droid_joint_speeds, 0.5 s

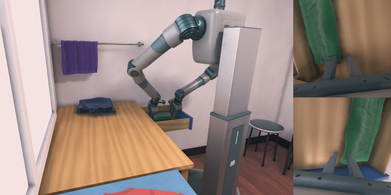R joints 38 20 -99 83 15 -67 15, 494 -95 671, 37 -9 -92, 89 -23 38, 35. L joints 53 21 -119 79 22 -43 -1, 549 116 670, 37 -10 -92, -89 23 -38, 35. Torso joints 895. Base. Camera -744 1044 1335, 79 -54 -28, -56 -83 3

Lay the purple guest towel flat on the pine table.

[0.00, 0.01, 0.00, 0.04, 0.02, -0.02, 0.00, 0.72, 0.01, 0.02, 0.00, 0.04, -0.01, -0.03, 0.01, 0.73, 0.000, 0.000, 0.000, 0.000]
